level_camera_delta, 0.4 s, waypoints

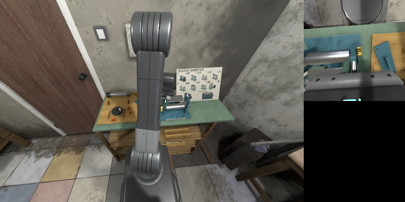R 95 565 541, -2 100 0, -99 -2 -11, 20. Base. Head -5 44. Camera 684, 0 70 71, 100 0 0

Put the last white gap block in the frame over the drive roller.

R500500500500500501510 B500500500
